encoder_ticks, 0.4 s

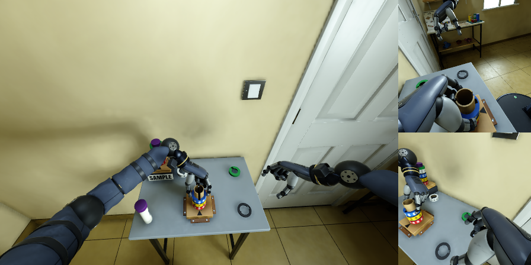R joints 35 90 -59 120 100 -26 14, 423 -287 185, -10 49 -87, 98 21 0, 50, tips 15 2 124, 15 91 126, 6 44 75, -10 41 66, -22 39 59. L joints 49 15 -58 73 91 -83 -36, 444 -23 103, -48 -1 -88, -1 100 -1, 36, tips 15 -12 125, 15 -81 125, 6 -45 63, -10 -43 56, -22 -41 51. Torso joints 744. Base. Camera 135 -5 685, 76 -4 -64, -6 -100 0
2452,3072,1379,3413,3191,1749,2202,50,15,2,124,15,91,126,6,44,75,-10,41,66,-22,39,59,2606,2216,1391,2878,3089,1101,1637,36,15,-12,125,15,-81,125,6,-45,63,-10,-43,56,-22,-41,51,744,0,0,2048

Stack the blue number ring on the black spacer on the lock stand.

2428,2969,1377,3316,3344,1672,1936,50,15,2,124,15,91,125,6,44,75,-10,41,65,-21,39,59,2606,2216,1392,2876,3089,1100,1635,41,15,-8,125,15,-85,126,6,-44,63,-10,-43,55,-21,-41,51,744,0,0,2048
